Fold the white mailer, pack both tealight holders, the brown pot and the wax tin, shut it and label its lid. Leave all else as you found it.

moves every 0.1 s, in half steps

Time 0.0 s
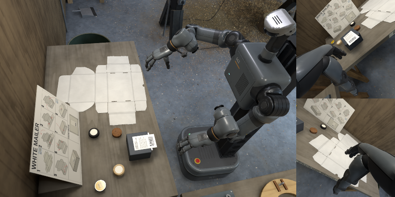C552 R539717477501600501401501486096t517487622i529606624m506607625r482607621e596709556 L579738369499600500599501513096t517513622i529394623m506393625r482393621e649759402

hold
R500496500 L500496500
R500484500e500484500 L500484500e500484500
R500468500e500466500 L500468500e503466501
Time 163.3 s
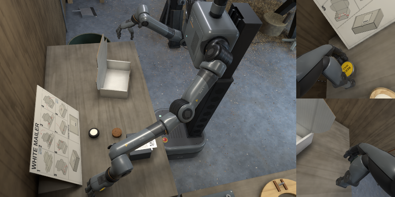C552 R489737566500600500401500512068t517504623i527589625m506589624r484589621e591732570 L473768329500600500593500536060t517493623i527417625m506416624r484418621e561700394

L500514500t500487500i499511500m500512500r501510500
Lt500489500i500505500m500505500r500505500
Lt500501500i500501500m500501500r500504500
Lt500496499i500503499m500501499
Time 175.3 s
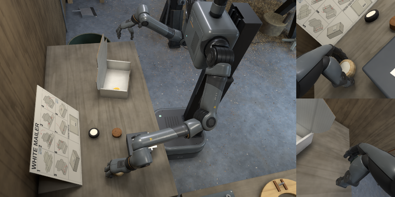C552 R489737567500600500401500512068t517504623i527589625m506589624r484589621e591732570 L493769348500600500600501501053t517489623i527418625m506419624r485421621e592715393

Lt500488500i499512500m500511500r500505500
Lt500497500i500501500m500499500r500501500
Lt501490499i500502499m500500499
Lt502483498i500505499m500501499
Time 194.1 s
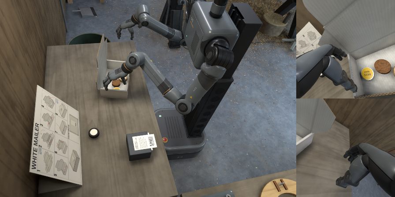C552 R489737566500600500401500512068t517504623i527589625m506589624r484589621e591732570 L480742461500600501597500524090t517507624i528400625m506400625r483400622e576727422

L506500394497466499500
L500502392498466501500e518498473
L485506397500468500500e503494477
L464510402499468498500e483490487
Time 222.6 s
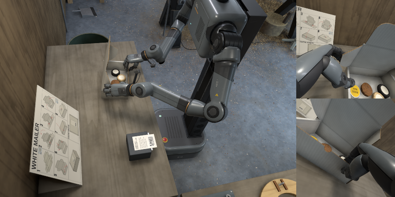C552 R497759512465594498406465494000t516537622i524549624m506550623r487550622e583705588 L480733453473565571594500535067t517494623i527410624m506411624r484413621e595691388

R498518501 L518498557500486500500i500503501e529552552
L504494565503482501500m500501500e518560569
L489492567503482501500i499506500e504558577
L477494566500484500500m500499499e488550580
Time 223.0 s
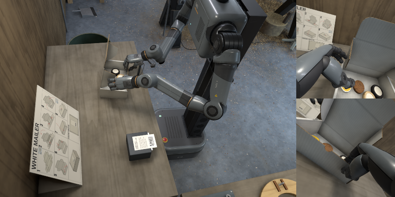C552 R497759512465594498406465494000t516537622i524550624m506550623r487549622e583705588 L482732464464564568589500546066t517494623i528409625m506414625r484413621e600702401

L467496562500484500500i499507500m500499500e476542580
L459498555500484500500e467534573
L453500547500484500500i500504500e461526568
L452500536500488500500
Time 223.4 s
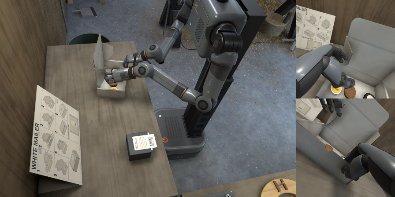C552 R496759512465594498406465494000t517537622i524551624m506550623r487549621e583705588 L475731474457565563583500556064t517494623i527415625m506413625r484413621e594710417

L452502524500492500500
L456506512500496500500i500500501
L462508507500498500500i500498501
L471506501i500497501
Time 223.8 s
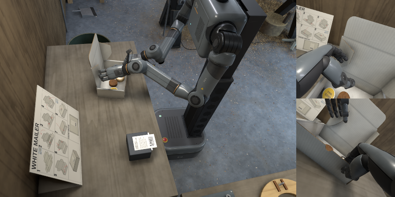C552 R496759512465594498406465494000t517537622i524551624m506550623r487549621e583705588 L465732479454564561580500560062t517494623i527417625m506413625r484413621e586711424

L477506500i500496500
L486504499i500495499
Li501495499
Li501494499
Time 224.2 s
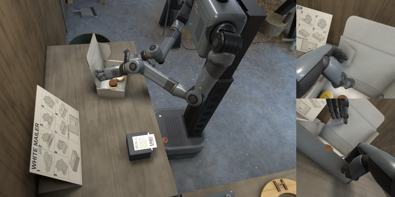C552 R496759512465594498406465494000t517537622i524551624m506550623r487549621e583705588 L462733479454564561580500560063t517494623i527415625m506413625r484413621e584710425

Rt505533483i498477487
L505500497i501495500
L541496491500502500500e535500477
L578494483500508500500i500496500
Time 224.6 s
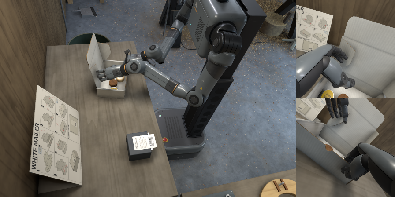C552 R496759512465594498406465494000t517537622i524551624m506550623r487549621e583705588 L466732478454564561580500560065t517494623i527411625m506413625r484413621e587710423

L583496464500514500500i500498500
L568498447500520500500
L550500435500520500500i500502500
L537502429502518499500i500503500e531448409
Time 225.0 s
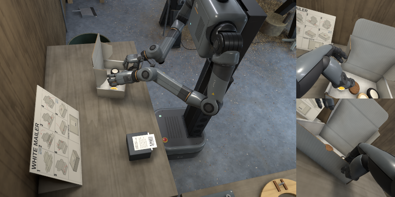C552 R496759512465594498406465494000t517537622i524551624m506550623r487549621e583705588 L482731468461565566587501550066t517494623i528409625m506413625r484413621e601706407

L529500429502516499500i500503500
L527498432499514498500
L517500459499510498500
L504500484
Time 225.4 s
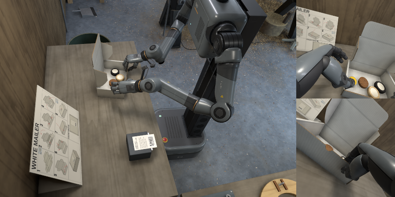C552 R496759512465594498406465494000t517537622i524551624m506550623r487549621e583705588 L488731455468565569591500541065t517494623i527412625m506413625r484413621e605695392

hold
hold
hold
hold
Rt504533483i498476487m500491495r500495498 L497502499
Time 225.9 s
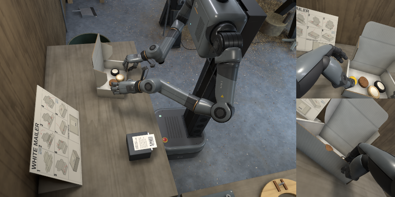C552 R496759512465594498406465494000t517537622i524551624m506550623r487549621e583705588 L488731455469565570591500541065t517494623i527412625m506413625r484413621e605694392

L496504498
hold
hold
hold
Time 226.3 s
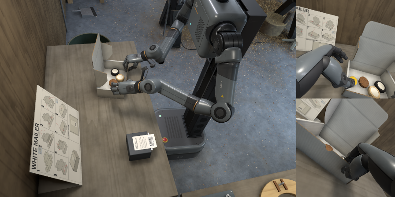C552 R496759512465594498406465494000t516538621i524551624m506550623r487549622e583705588 L487731455469565570591500541065t517494623i527412625m506413625r484413621e605694392

L480460494475510501500t500493500i499506500m500506500r501506500
L459420487449520500500t500487500i499512500m500511500r501511500
L450402483439524499500t500487500i499512500m500512500r501512500
L453406484437524501500t500489500i499512500m500512500r501512500
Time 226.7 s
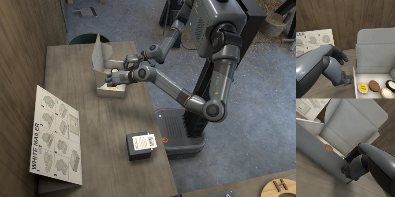C552 R496759512465594498406465494000t516538621i524551624m506550623r487549622e583705588 L480716452476585546596513526042t517482623i526424625m506424625r485424621e590682382

L456406485437524501500t500497500i500502500m500501500r500505500
L458408488439524499500t501485497i499509498m500504498r500504500e407416486
L451412504441522503500t500499500i500503500m500503500r500502500e407434505
L446422523449518508500i500501500m500501500e410460524
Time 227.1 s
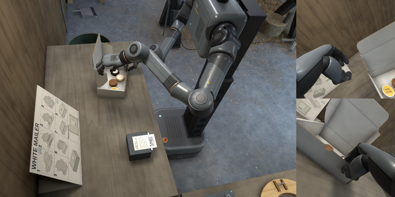C552 R496759512465594498406465494000t516538621i524551624m506550623r487549622e583705588 L471697450478597509598522502027t517474622i526431624m506429624r485429621e570665379

L444450555471510513500t501489498i499507499m500505500e418496542
L446476581490504518500t500501501i500500501m500501500e428522555
L449488594499502522500t500493498i500504499m500503499
L452494594502500522500t499507502i500496501m500499501
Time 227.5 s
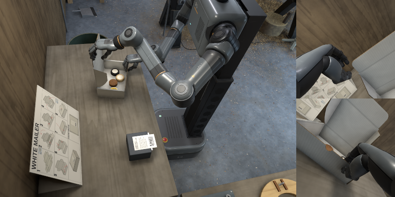C552 R496759512465594498406465494000t516538621i524551624m506550623r487549622e583705588 L459691466466594501594534497022t517471622i525433624m506431624r485430621e553667391

L454508586501500521500
L461520575500500516500
L476518545502500511500
Lt500501500
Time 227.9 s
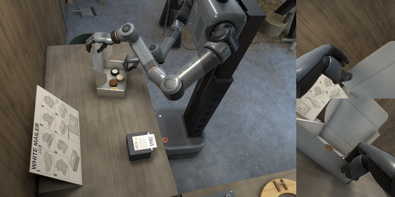C552 R496759512465594497406465494000t516538621i524551624m506550623r487549622e583705588 L452693479457590501590543497029t517476624i526430625m506430625r485430621e546673403

L499504498
hold
L497506499
L497524502e502502499
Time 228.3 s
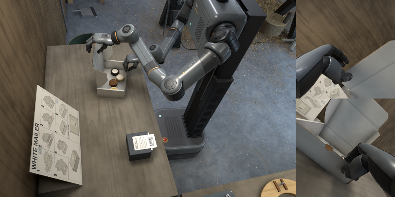C552 R496759512465594498406465494000t516538621i524551624m506550623r487549622e583705588 L453694479457590501590543497030t516476624i526430625m506430625r485430621e546674403

L497544502
L497552499
L498556501501500497500
L498556501
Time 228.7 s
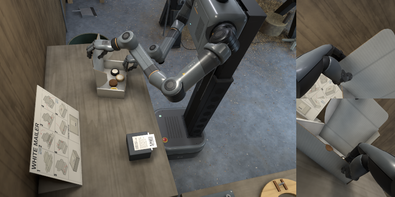C552 R496759512465594498406465494000t516538621i524551624m506550623r487549622e583705588 L452705480458591501591542497030t516476624i526430625m506430625r485430621e548677404

Rt504532484i498475486r500495498 L497552499500502500500
L497538499501500509500
L496522500501500518500e513516502
L494516501501500521500
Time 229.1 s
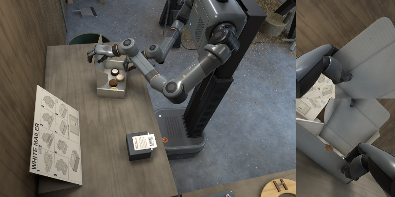C552 R496759512465594498406465494000t516538622i524551624m506550623r487549622e583705588 L452712479450587502586550497030t516476624i526430625m506430625r485430621e550682405

L493512500501500521500
L496510500
L497508499500500504500
hold
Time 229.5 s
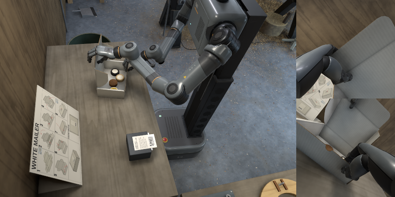C552 R496759512465594498406465494000t516538622i524551624m506550623r487549622e583705588 L451712480443582502582557498031t516477624i526430625m506430625r485430621e552684406

Lt501499499
L497508499498500501500t501501499i500499499m500498499r500498500
L502508499499500514500t501507499i501492499m500493499r499492500
L506506499500500528500t501515500i501485500m500487500r499487500
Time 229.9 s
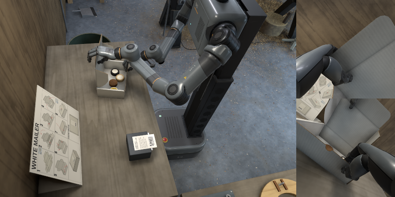C552 R496759512465594498406465494000t516538622i524551624m506550623r487549622e583705588 L451713480438578502578562498039t517481623i526425624m506426624r485425621e553685406

L506506499502500534500t501521499i502478499m500484500r499486500
L504508500501500537500t501526498i502475498m500482500r498483500
L503508501501500537500t500514500i502479498m500487500r499487500e511514507
L503508501501502537500t499504501i501487498e502508508
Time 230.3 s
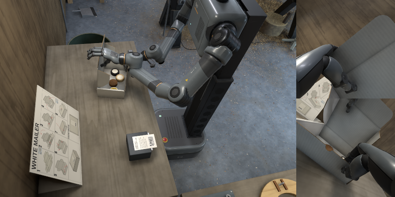C552 R496759512465594498406465494000t516538622i524551624m506550623r487549622e583705588 L452712479419559503559581498088t518506623i529395622m506406625r483407621e557689407

L503510501501502532500t499496501e498506508
L503512501501500525500i500501501
L500514500499500522500t500493501i499510503m500502500
L499514498499500522500t501492502i499514504r500501500
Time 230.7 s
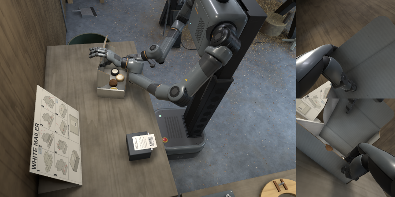C552 R496759512465594498406465494000t516538622i524551624m506550623r487549622e583705588 L454712479410543503543590499086t517504623i529396623m506406625r483405621e557690408

L502518499499500529500t501492502
L506524499499500533500t500492501
L513530499500500523500
L521536499
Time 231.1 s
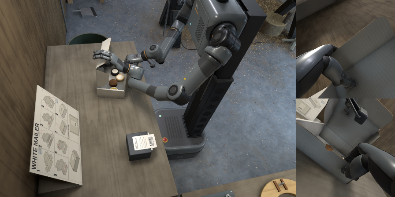C552 R496759512465594498406465494000t516538622i524551624m506550623r487549622e583705588 L457715479404527504527596499073t517495624i528404625m506407625r483406621e557692411

L521538499499498505500t500506499i500502500m500498500r500499500
L518540499499498505500
L512538500
L507536500499500503500t500502500
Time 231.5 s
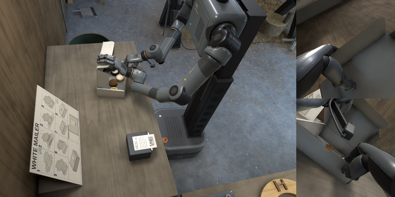C552 R496759512465594498406465494000t516538622i524551624m506550623r487549622e583705588 L461722479403525504525597499080t517501624i528405625m506405625r483405621e559695413

L502532499499500503500
Ri498474485m500492496r500496498 L499526498499498503500i500501500
L497516499499498503500
hold
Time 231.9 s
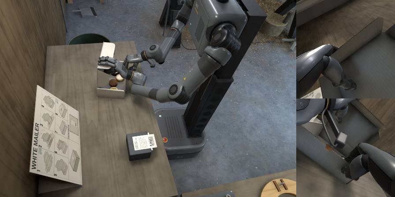C552 R496759512465594498406465494000t516538622i524551624m506550623r487549622e583705588 L462725479403522504522598499083t517502624i528402624m506402624r483403621e559696416

Li500504501m500503500r500502500
Li500505501m500504500r500503500
R497502499500500500500 Li499506501
Lm500505500
Li499506501r500503500
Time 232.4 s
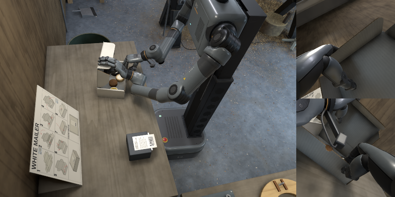C552 R496759512465594498406465494000t516537622i524551624m506550623r487549622e583705588 L461725479402522504522598499082t517502624i528403624m506403624r483404621e559696416

Li499507501m500506500r500504501
hold
R497502499 Li499507501m500506500
Li499508501r500504500
Lm500507501
hold
Rt503525490i498480490m500494497r500497499 L495506499t500498500i500505501m500503501r500502500
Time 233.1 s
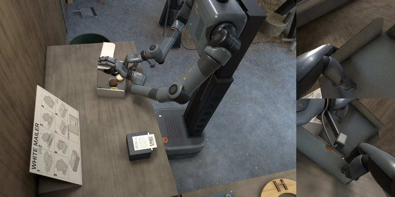C552 R496759512465594498406465494000t516537622i524551624m506550623r487549622e583705588 L461725479402522504522598499081t517502624i528404624m506404625r483405621e559696416

Rt501509497i499493497m500498499r500499500 L492484498500498493500t500493500i500502501m500501500r500501500
Rt500499500i500501500m500501500r500501500 L487460498499498487500t500489500r500500501
Ri500501500 L483450499500498484500t500489500m500499500r500499500
R500502500t500499500i500502500m500502500r500502500 L483452499500500481500t500499500i500501500m500501500r500501500
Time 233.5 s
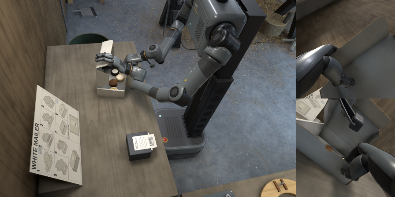C552 R496759512465594498406465494001t516535622i524553625m506552623r487550622e583705588 L459718479405530503530596499070t517492624i528406625m506405625r483405621e559694411

R503498501t500498500i500502500m500502500r500503500 L489454497499500475500t500489500i499509501m500505500
R505492501502500499500t500494500i501507500m500508500r499507500 L500452500499500471500t502473496i499519500m500512499r500504500
R508472502t500488500i502517500m500515500r499512499 L532448506499500463500t503461491i498525498m500515498r500506500e524494467
R510450501500502500500t500484501i502521499m500518501r498523500 L562444514499498456500t500506500i501494499m500501500r500502500e528496469
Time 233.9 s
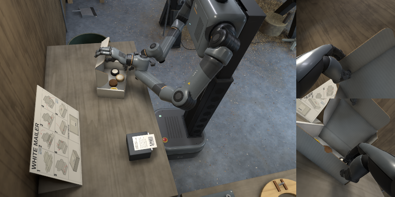C552 R497755512466594498406466494020t516527622i525564625m506563623r486560621e584705589 L463707480416555503555584499023t519462619i526427625m506418624r484410621e563692404

R513426506500508500500t500482501i502520500m500519501r498522499 L571442520498498450500i501490499m500501500r500505500e516498481
R512418516499510498500t500481501i502517500m500518501r498517500 L559442525498500447500i501493500m500501501r500505500e493494500
R494440548500496493500t500482500i501515500m500518500r498516500 L529444532497500445500t499509500i500504499m500505500r501509500e459488525
R474470581500480488500t500489500r499513500 L497446542497500441500t499503500m500503500e426478552
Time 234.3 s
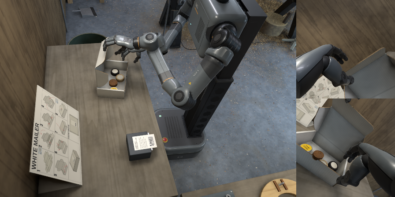C552 R498741518469595498405469494064t516505623i527586625m506586625r484584622e585701594 L474696486444583503583556498051t517487623i527419625m506419624r484417621e561690404

R464488599500470488500t500496500m500507500 L473458552496500439500m500501500e410470571
R461492598498466489500i500502500 L460472554496500439500t500501500r500501500e409462581
R456496594497464488500 L444498550497500445500
R451504581498464485500 L429524545498500454500
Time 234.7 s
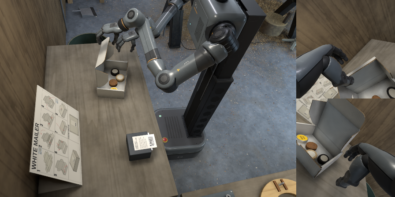C552 R490740539480597490407478470070t516503624i527590624m506590625r484590621e581680614 L465693497483599500598517497052t517488623i527419624m506419624r484419621e543683420

R434522554497466483500 L420538541499500459500
R419538528496468481500 L421540536499500463500
R417542513495472484500 L448528522500500477500
R426540505496476486500e402470473
